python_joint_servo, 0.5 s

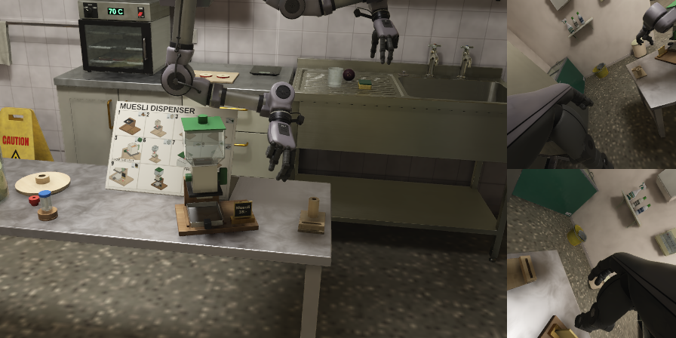R joints -14 4 95 -39 -85 70, 284 -416 187, -29 -15 -95, 33 -94 4, 64, tips 15 8 125, 24 87 126, 5 86 125, -11 40 66, -27 38 59. L joints 57 -4 50 35 -95 -68, 667 118 420, -1 -2 -100, -20 98 -2, 96, tips 15 12 123, 25 -101 126, 5 -106 125, -11 -40 66, -27 -38 60. Torso joints 707. Base. Camera 209 -1749 756, 1 92 -39, 100 1 3
right.servo_j([-0.249, 0.073, 1.659, -0.683, -1.491, 1.230])
right.gripper.move(0.064)
right.move_thumb(0.015, 0.008, 0.125)
right.move_index(0.024, 0.087, 0.126)
right.move_middle(0.005, 0.086, 0.125)
right.move_ring(-0.011, 0.040, 0.066)
right.move_little(-0.027, 0.038, 0.059)
left.servo_j([0.998, -0.078, 0.865, 0.603, -1.659, -1.179])
left.gripper.move(0.096)
left.move_thumb(0.015, 0.012, 0.123)
left.move_index(0.025, -0.101, 0.126)
left.move_middle(0.005, -0.106, 0.125)
left.move_ring(-0.011, -0.040, 0.066)
left.move_little(-0.027, -0.038, 0.060)
torso.move(0.707)
base.move(0.000, 0.000, 0.000)

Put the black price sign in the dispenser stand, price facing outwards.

right.servo_j([-0.229, 0.078, 1.662, -0.679, -1.508, 1.214])
right.gripper.move(0.096)
right.move_thumb(0.015, -0.012, 0.123)
right.move_index(0.026, 0.103, 0.126)
right.move_middle(0.005, 0.106, 0.126)
right.move_ring(-0.012, 0.040, 0.066)
left.move_index(0.026, -0.105, 0.124)
